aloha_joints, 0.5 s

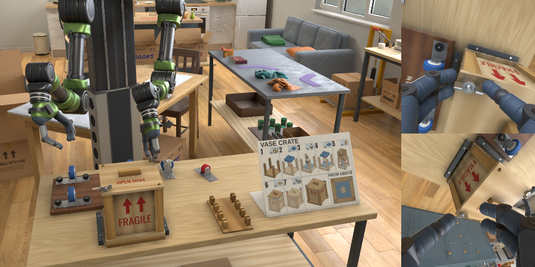R joints 38 15 116 5 -98 -137, 507 -458 365, 31 39 -87, -38 89 26, 30, tips 0 -24 145, 12 23 146, -12 23 147. L joints -42 26 80 -21 -72 -148, 551 -152 244, 0 0 -100, 98 -18 0, 34, tips 0 27 145, 12 -23 147, -12 -25 147. Torso joints 830. Base. Camera 1796 -828 952, -74 54 -40, 58 82 2
[-0.734, 0.450, 1.402, -0.368, -1.252, -2.578, 0.27, 0.000, 0.027, 0.145, 0.012, -0.023, 0.147, -0.012, -0.025, 0.147, 0.668, 0.268, 2.027, 0.082, -1.709, -2.387, 0.24, 0.000, -0.024, 0.145, 0.012, 0.023, 0.146, -0.012, 0.023, 0.147, 0.830, 0.000, 0.000, 0.000]

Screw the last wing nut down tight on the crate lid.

[-0.738, 0.411, 1.645, -0.353, -1.444, -2.649, 0.23, 0.000, 0.023, 0.145, 0.012, -0.024, 0.147, -0.012, -0.022, 0.146, 0.668, 0.267, 2.030, 0.081, -1.709, -2.387, 0.24, 0.000, -0.025, 0.145, 0.012, 0.023, 0.146, -0.012, 0.023, 0.147, 0.830, 0.000, 0.000, 0.000]
